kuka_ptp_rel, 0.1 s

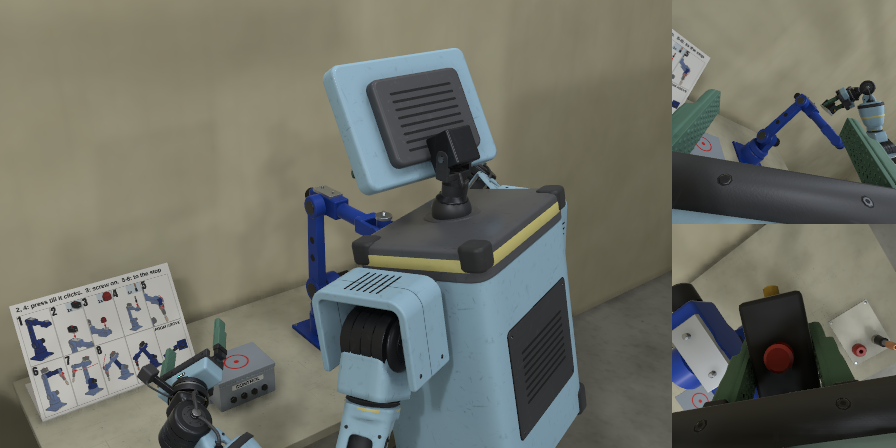R joints 98 52 -52 74 -120 108 50, 571 -484 500, 29 -19 -94, -62 -78 -3, 44. L joints 2 25 26 124 -67 54 -25, 407 301 417, 66 -72 19, -68 -47 56, 110. Torso joints 497. Base. Camera -490 1024 1133, 56 -73 -39, -80 -61 -1

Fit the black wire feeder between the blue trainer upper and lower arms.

R: PTP_REL {A1 1.25, A2 -2.37, A3 -0.59, A4 -1.21, A5 -0.44, A6 -1.15, A7 -3.49}
R: GRIP(33.8)
L: PTP_REL {A1 -0.02, A2 0.00, A3 0.01, A4 0.09, A5 -0.02, A6 -0.03, A7 0.04}
